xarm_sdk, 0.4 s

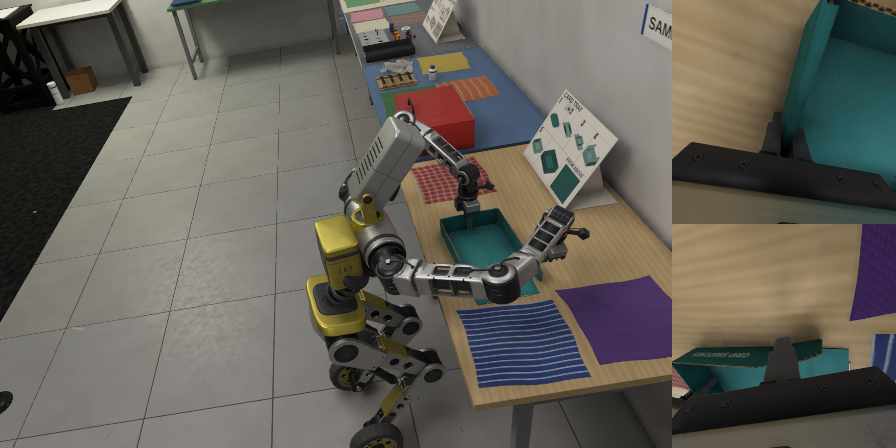R 524 -202 864, 3 31 -95, -9 -95 -31, 0. L 414 95 819, 1 0 -100, -10 -100 0, 9. Base. Camera -216 -1299 2006, 9 80 -59, 96 -23 -15
right.set_servo_cartesian([524.1, -202.5, 863.6, -161.9, -0.1, -5.2])
right.set_gripper_position(0)
left.set_servo_cartesian([413.6, 95.0, 819.5, 179.8, -0.3, -5.6])
left.set_gripper_position(68)
base.move(0.0, 0.0, 0.0)

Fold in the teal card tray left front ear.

right.set_servo_cartesian([495.8, -208.6, 843.1, -161.9, -0.2, -5.2])
left.set_servo_cartesian([413.6, 95.3, 816.4, 179.8, 0.1, -5.3])
left.set_gripper_position(0)
base.move(-0.1, 0.0, 0.0)
